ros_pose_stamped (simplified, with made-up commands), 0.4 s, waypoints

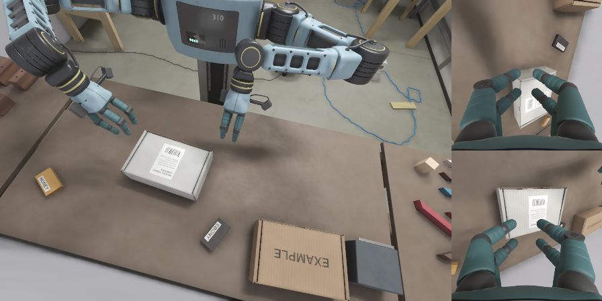R 502 -146 1007, 5 43 -90, 10 90 43, 30, tips 19 -23 131, 19 23 131, -19 24 131, -19 -23 131. L 435 143 968, 49 -5 -87, 86 -8 50, 18, tips 18 17 131, 19 -17 131, -19 -17 131, -19 16 131. Base. Camera 758 163 1489, -45 -4 -89, -19 98 6
right_pose: {position: {x: 0.5019, y: -0.1465, z: 1.0067}, orientation: {x: 0.057, y: 0.974, z: 0.220, w: 0.015}}
right_gripper: {position: 0.0305}
right_thumb: {thumb_x: 0.0186, thumb_y: -0.0234, thumb_z: 0.1315}
right_index: {index_x: 0.0186, index_y: 0.0233, index_z: 0.1310}
right_middle: {middle_x: -0.0186, middle_y: 0.0235, middle_z: 0.1313}
right_ring: {ring_x: -0.0186, ring_y: -0.0234, ring_z: 0.1312}
left_pose: {position: {x: 0.4350, y: 0.1425, z: 0.9676}, orientation: {x: 0.713, y: 0.652, z: 0.172, w: 0.191}}
left_gripper: {position: 0.0176}
left_thumb: {thumb_x: 0.0181, thumb_y: 0.0166, thumb_z: 0.1312}
left_index: {index_x: 0.0186, index_y: -0.0172, index_z: 0.1311}
left_middle: {middle_x: -0.0186, middle_y: -0.0170, middle_z: 0.1309}
left_ring: {ring_x: -0.0186, ring_y: 0.0164, ring_z: 0.1312}
base: {forward: 0.0000, left: 0.0000, turn_left: 0.000}

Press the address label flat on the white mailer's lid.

right_pose: {position: {x: 0.5020, y: -0.1500, z: 1.0077}, orientation: {x: 0.057, y: 0.975, z: 0.215, w: 0.013}}
right_gripper: {position: 0.0308}
right_index: {index_x: 0.0186, index_y: 0.0234, index_z: 0.1311}
right_middle: {middle_x: -0.0186, middle_y: 0.0248, middle_z: 0.1313}
right_ring: {ring_x: -0.0186, ring_y: -0.0239, ring_z: 0.1310}
left_pose: {position: {x: 0.4352, y: 0.1427, z: 0.9674}, orientation: {x: 0.712, y: 0.652, z: 0.174, w: 0.193}}
left_gripper: {position: 0.0181}
left_index: {index_x: 0.0186, index_y: -0.0174, index_z: 0.1313}
left_middle: {middle_x: -0.0186, middle_y: -0.0169, middle_z: 0.1310}
left_ring: {ring_x: -0.0186, ring_y: 0.0173, ring_z: 0.1308}
base: {forward: 0.0001, left: 0.0001, turn_left: 0.001}
